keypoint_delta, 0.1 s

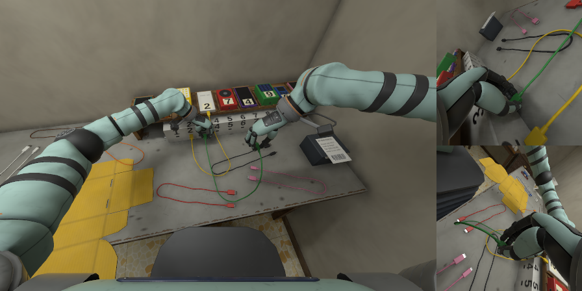R 115 344 251, 0 100 0, -99 0 -11, 8, tips 13 27 105, 20 47 105, 6 48 105. L -56 494 414, 0 100 1, -100 0 -1, 11, tips 14 -25 105, 19 -50 105, 6 -48 105. Base. Head 0 48. Camera 537, 0 81 59, 100 0 0

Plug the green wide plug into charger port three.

R500500500492500499508500501t502518493i498491497m499493497 L498500503512499500490499500t502477491i499510496m498512494 B500500500
